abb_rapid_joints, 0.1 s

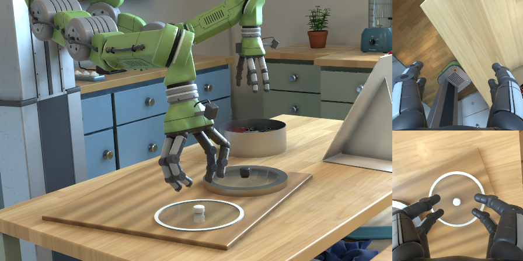R joints 24 39 25 31 150 98 -121, 666 -461 84, 21 -10 -97, -40 -92 0, 60, tips 18 -38 139, 18 38 139, -18 37 146, -18 -37 147. L joints 25 -23 79 59 117 152 -135, 432 359 128, 0 0 -100, 69 -73 0, 126, tips 18 74 147, 18 -74 147, -18 -74 147, -18 74 147. Torso joints 783. Base. Camera 1224 -1503 446, -46 86 -22, 89 46 -5
T_ROB_R: MoveAbsJ [24.2,39.4,24.8,31.1,150.0,98.1,-120.5], vmax, fine, tool0;
T_ROB_R: g_MoveTo 60.1;
T_ROB_R: Set_thumb [18.4,-38.3,139.0];
T_ROB_R: Set_index [18.4,37.8,138.6];
T_ROB_R: Set_middle [-18.4,37.1,146.2];
T_ROB_R: Set_ring [-18.4,-37.3,146.6];
T_ROB_L: MoveAbsJ [24.9,-23.3,78.6,58.9,116.7,151.7,-134.7], vmax, fine, tool0;
T_ROB_L: g_MoveTo 126.1;
T_ROB_L: Set_thumb [18.4,74.0,146.6];
T_ROB_L: Set_index [18.4,-74.1,146.5];
T_ROB_L: Set_middle [-18.4,-74.1,146.5];
T_ROB_L: Set_ring [-18.4,74.1,146.5];
Set_torso [782.7];
Set_base [0.0,0.0,0.0];

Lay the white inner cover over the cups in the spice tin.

T_ROB_R: MoveAbsJ [24.2,39.0,25.0,31.4,150.0,98.0,-120.5], vmax, fine, tool0;
T_ROB_R: g_MoveTo 60.3;
T_ROB_R: Set_thumb [18.4,-38.4,139.0];
T_ROB_R: Set_index [18.4,38.1,138.6];
T_ROB_R: Set_middle [-18.4,37.4,146.2];
T_ROB_R: Set_ring [-18.4,-37.4,146.6];
Set_base [0.1,0.1,0.0];
